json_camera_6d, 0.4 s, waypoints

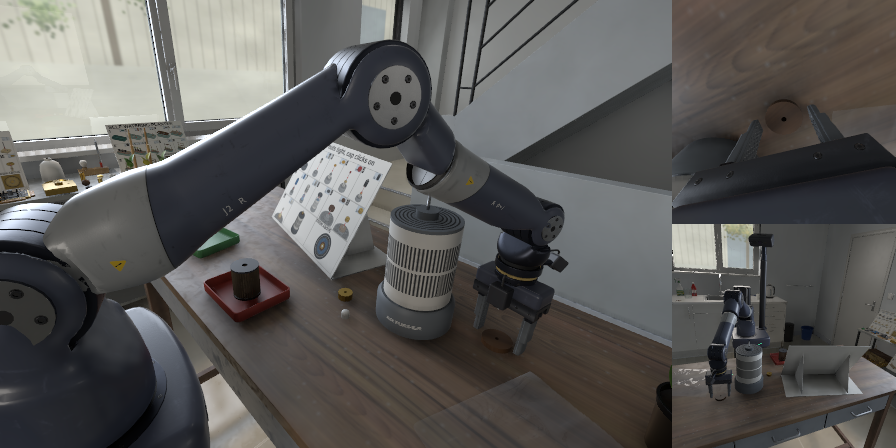R 295 198 606, -3 92 39, 56 34 -76, 68. Base. Camera 438, 3 -92 -40
{"arm": {"position": [0.295, 0.198, 0.606], "rotation": [0.830, -0.193, 0.523, 0.557, 0.341, -0.757], "gripper": 0.068}, "base": [0.000, 0.000, 0.000]}

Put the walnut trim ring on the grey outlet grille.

{"arm": {"position": [0.295, 0.205, 0.609], "rotation": [0.830, -0.195, 0.523, 0.557, 0.340, -0.758], "gripper": 0.068}, "base": [0.000, 0.000, 0.000]}
